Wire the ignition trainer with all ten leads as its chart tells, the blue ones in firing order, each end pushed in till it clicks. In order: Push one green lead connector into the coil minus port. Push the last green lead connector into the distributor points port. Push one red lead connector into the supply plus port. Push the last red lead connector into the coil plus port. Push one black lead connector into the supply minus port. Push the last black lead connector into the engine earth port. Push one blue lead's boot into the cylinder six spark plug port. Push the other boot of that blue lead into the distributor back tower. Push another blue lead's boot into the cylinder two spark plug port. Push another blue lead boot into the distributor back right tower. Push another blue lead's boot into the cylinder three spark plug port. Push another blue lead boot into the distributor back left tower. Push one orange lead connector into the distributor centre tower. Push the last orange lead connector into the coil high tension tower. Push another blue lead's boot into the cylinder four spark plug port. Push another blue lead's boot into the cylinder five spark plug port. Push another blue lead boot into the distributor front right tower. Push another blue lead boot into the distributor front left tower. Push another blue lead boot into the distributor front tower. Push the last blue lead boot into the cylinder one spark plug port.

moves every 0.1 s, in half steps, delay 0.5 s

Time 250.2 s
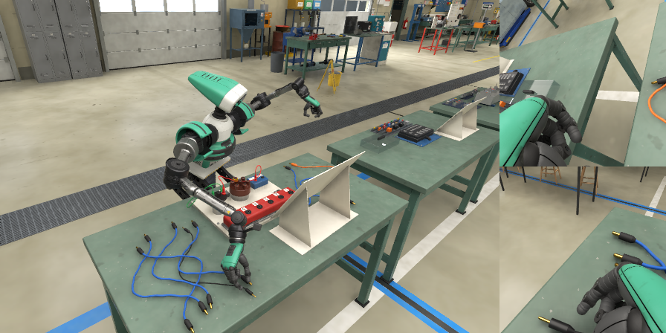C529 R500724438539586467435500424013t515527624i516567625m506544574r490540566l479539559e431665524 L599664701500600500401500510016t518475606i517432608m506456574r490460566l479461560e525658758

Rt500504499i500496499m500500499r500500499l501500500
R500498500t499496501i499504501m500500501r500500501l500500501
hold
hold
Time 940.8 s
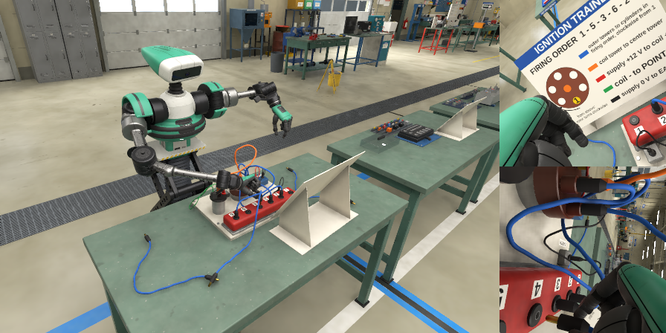C529 R516699535577564494510497599003t514534625i516559626m507545562r490543555l478542550e399655530 L542650599499600500427500568016t515475624i515432625m507456574r490459566l479461560e520626698

R500504500
R499504497
R499506497i502487495
R500504500
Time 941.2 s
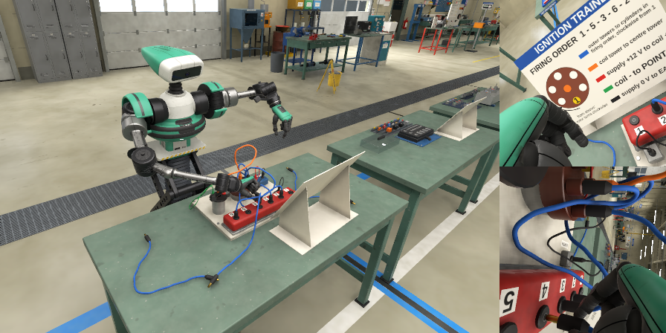C529 R515701535576564495510496599004t514533625i516559626m507545562r490543555l478542550e399656530 L542650600499600500427500568016t515475624i515432625m507456574r490459566l479461560e520626698

R502502501i502486495
R502502501i501486496
R501504498i501487496
R500506500i502486495
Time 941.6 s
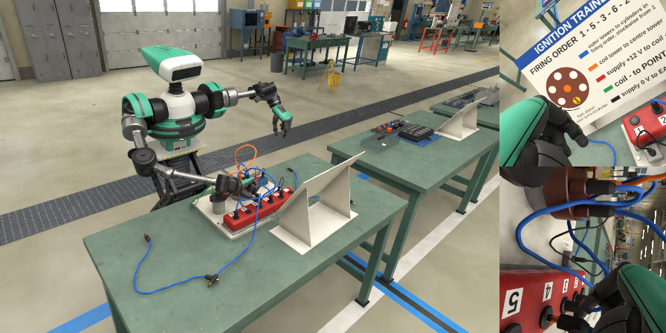C529 R515702535576564495510496599004t514533625i516559626m507545562r490543555l478542550e399657531 L542650600499600500427500568016t515475624i515432625m507456574r490459566l479461560e520626698

R500508500t503516495i503483494
R500510500t503518494i503481493
R500510500t503520493i503479492
R500510500t504522492i504477491
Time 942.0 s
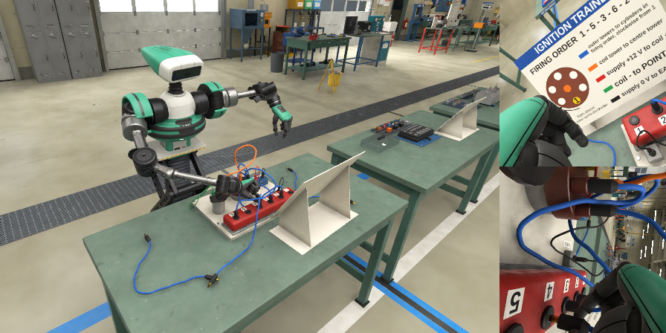C529 R516703535577564495510496599004t514534625i516559626m507545562r490543555l478542550e399657531 L542650599499600500427500568016t515475624i515432625m507456574r490459566l479461560e520626698

Rt504524491i504476490
hold
hold
R499504497i502475489
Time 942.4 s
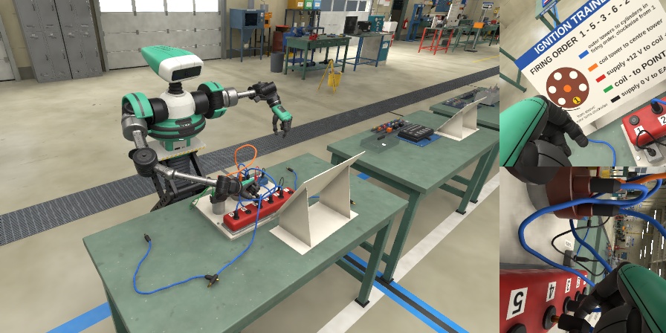C529 R516704535577564495510496599003t513534625i516559626m507545562r490543555l478542550e400658532 L542650600500600500427500568016t515475624i515432625m507456574r490459566l479461560e520626698

hold
hold
hold
hold
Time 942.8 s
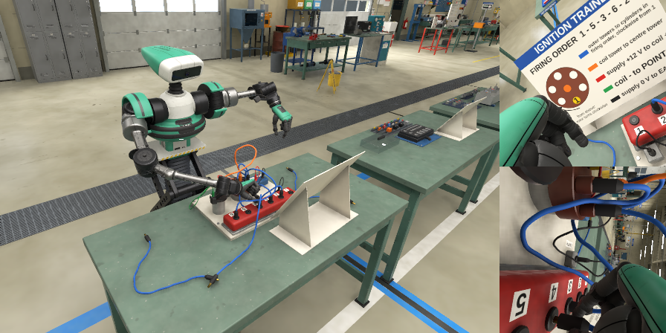C529 R516704535577564495510496599002t514535625i520559627m507545562r490543555l478542550e400658532 L542650600499600500427500568016t515475624i515432625m507456574r490459566l479461560e520626698

R500502500500502500500t505530487i506469485m500500501r500500501l501499501
R500504500500508500500t506537481i508462479
R499506502500514500500t506538481i508462478
R499508502500516500500t507538481
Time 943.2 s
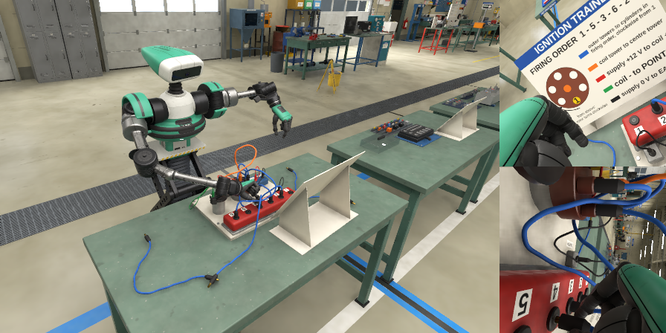C529 R516705535577564495510496599002t513535625i516559626m507545562r490543555l478542550e400658532 L542650599499600500427500568016t515475624i515432625m507456574r490459566l479461560e520626698

R500510500500516500500i508461478
R500510500502516501500
R498512499502512501500
R499514497500500500500
R500514496500488500500
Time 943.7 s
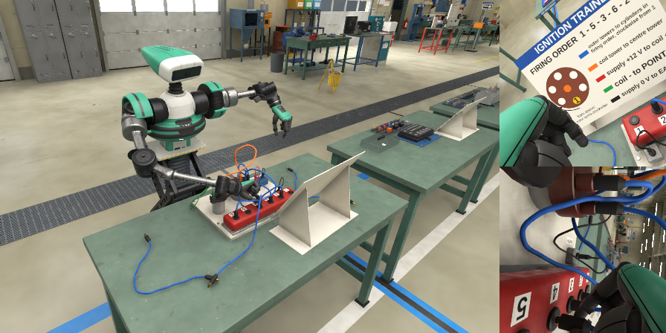C529 R516705535576564489517496598002t512535624i516559626m507545563r490543556l478541551e397658531 L542650600499600500427500568016t515475624i515432625m507456574r490459566l479461560e520626698

R501516494499484502500e519502507
R501518494499484502500
R499518493499484502500
R499520493499486502500
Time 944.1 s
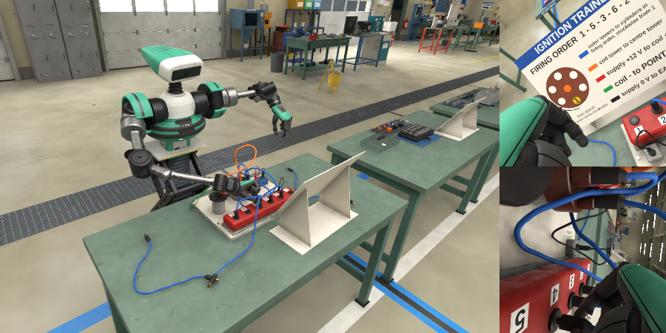C529 R516705535575564483526495596001t512536624i516559626m507545563r490543556l478541551e395659530 L542650600500600500427500568016t515475624i515432625m507456574r490459566l479461560e520626698

R501522494
R503518495
R500518496
R500520496
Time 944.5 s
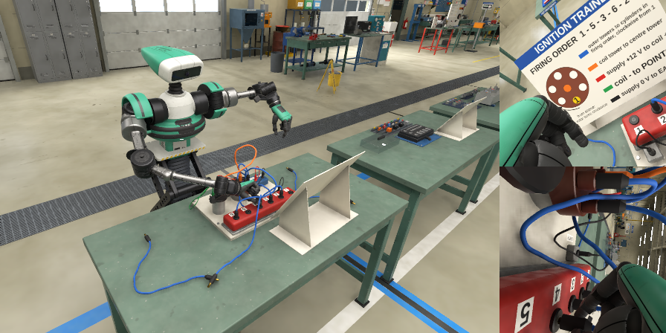C529 R516706535577563491515495599001t511536624i516559626m507545563r490543556l478541551e399659531 L542650600500600500427500568016t515475624i515432625m507456574r490459566l479461560e520626698

hold
hold
R502510496t508535483i508462479
R497502496t506525490i505473488m500499503r500499502l500500501
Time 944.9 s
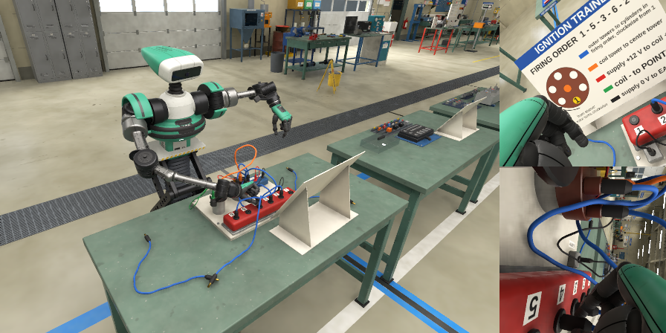C529 R516707535577563495510495599001t511536624i515559626m507545563r490543556l478541551e400660532 L542650600500600500427500568016t515475624i515432625m507456574r490459566l479461560e520626698

R478490496t504504498i501495497m500499505r500497504l500499503
R453478496499498502500t503490500i499509499m500499506r500498505l501498507
R421458494t503488500i499509499l500499504e418480463
R402444492t501488501r500500502e401472462 L496496500
R399446484502500501500i500504500m499500502r500500502l500500502e399470470 L507498503
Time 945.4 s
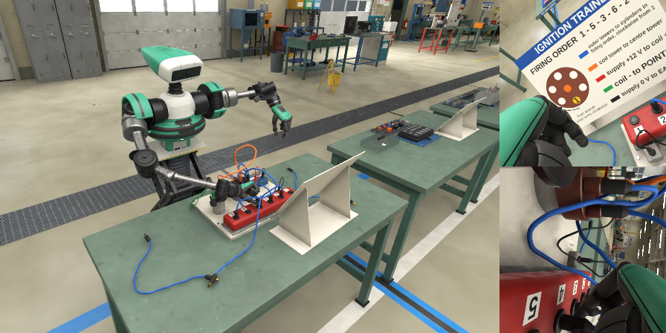C529 R516707535577564495510495599002t512535624i516559626m507544564r490543557l478541551e400660532 L542650600499600500427500568016t515475624i515432625m507456574r490459566l479461560e520626698

R407452476504502506500 L523502507
R426462474512506521500m500500502r500500502 L532504508
R443470475519512535500m500500502r500500502l500500501 L532504508
R453476478523516544500t500501500m500500502 L537504511
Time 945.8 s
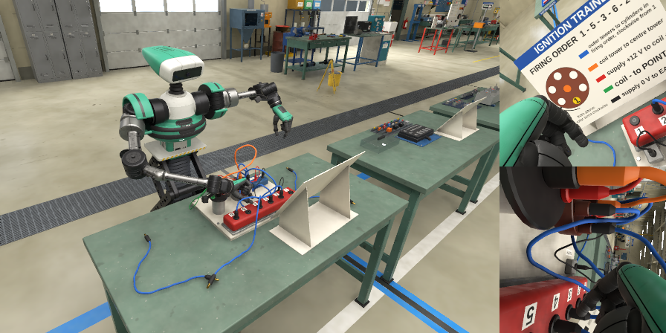C529 R501699533577564495510496599015t515526624i515568625m507543570r490541562l478540557e384656525 L542650599499600500427500568016t515475624i515432625m507456574r490459566l479461560e520626698

R457480478523516546500m500500502r500500502 L545504512
R459486479523516546500m500500502r500499501l501499501e510464494 L549504514
R462490478523518546500e511466494 L551504513
R462492478523518546500 L551504513
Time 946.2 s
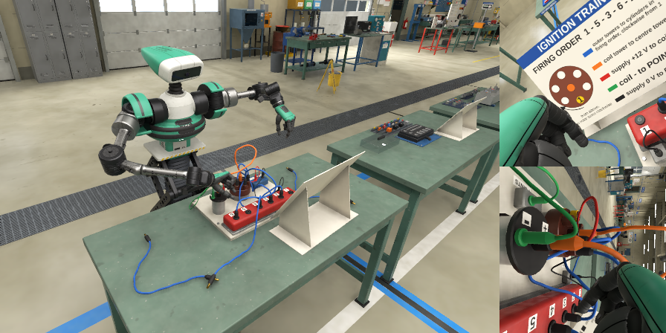C529 R484691528567574496517491598017t515525624i515569625m506543572r490541564l478540559e370649522 L548651601499600500427500568016t515475624i515432625m507456574r490459566l479461560e520626699

R461496479523516544500 L551506513
R458496480523516544500 L549504512
R457498480521518545500 L547504513
R452502480521518545500 L543502512
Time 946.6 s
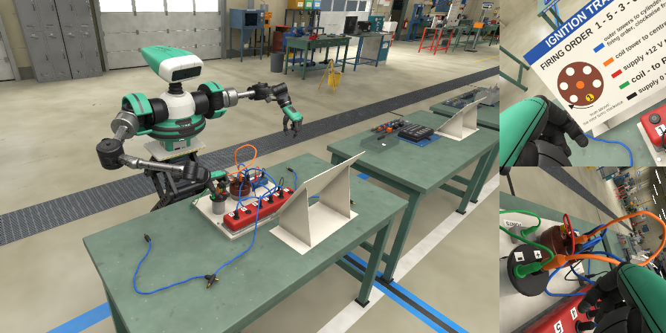C529 R474688523538592503534483592016t515525624i515569625m506543574r490540566l479539560e371642520 L558652604499600500427500568016t515475624i515432625m507456574r490459566l479461560e519627700

R449506481522516543500 L539502512
R446512479522516543500e512492499 L535502510
R442520477522516543500 L532502506
R440530476522516543500 L526502506
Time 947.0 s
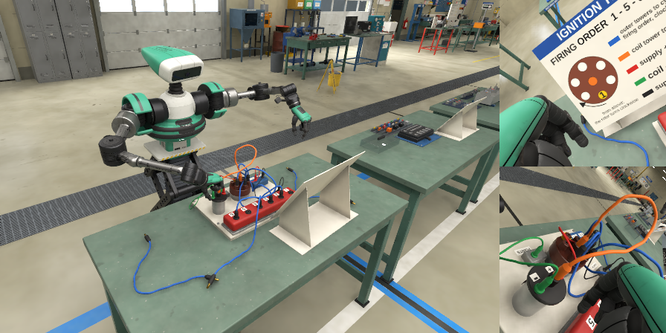C529 R464688520508598517552482584016t515525624i515569625m506543574r490540566l479539560e374639520 L569653607499600500427499568016t515475624i515432625m507456574r490459566l479461560e520627699

R439544475521516541500 L520500505
R437562475518514537500 L515500505
R439576474514510531500 L512500503
R451578477509506519500 L507500503
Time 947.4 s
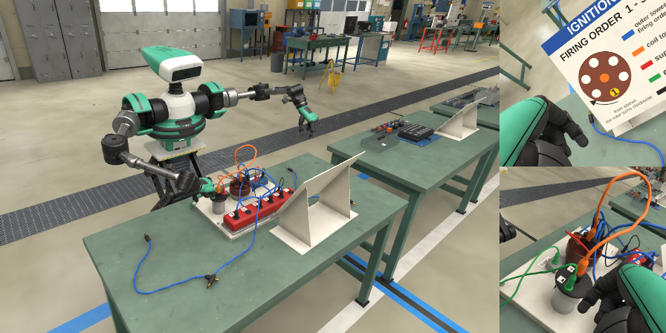C529 R451690516480592533566488574016t515525624i515569625m506543574r490540566l479539560e376638520 L577654609499600500427499568016t515475624i515432625m507456574r490459566l479461560e521627698

R462570482503502508500
R475554488e516518508
R486536491
R495518496 L500500500
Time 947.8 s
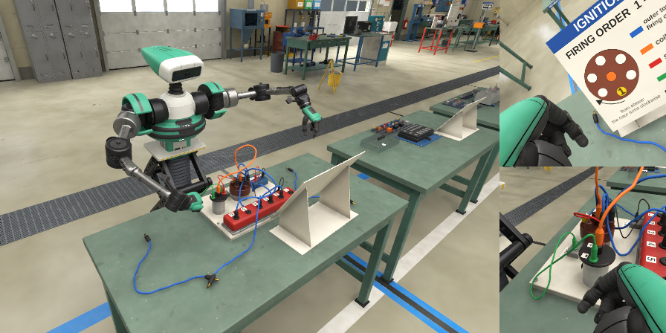C529 R437702511461578549576498565016t515525624i515569625m506543574r490540566l479539560e379644521 L580654610499600500427500568016t515475624i515432625m507456574r490459566l479461560e521627697

hold
hold
hold
B500499500
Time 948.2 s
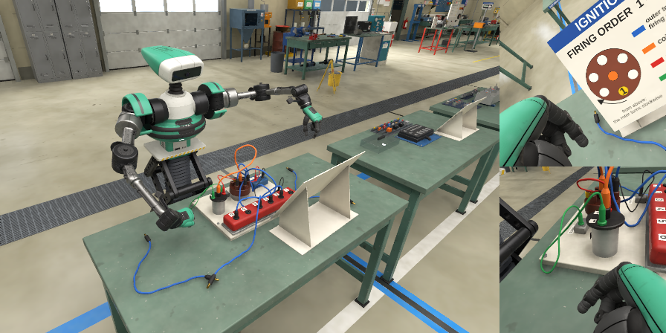C529 R431714508459576551577499564016t515525624i515569625m506543574r490540566l479539560e383649523 L581654610500600500427500568016t515475624i515432625m507456574r490459566l479461560e521627697

B500492500
B500479500
B501465501
B501455501
B501451501
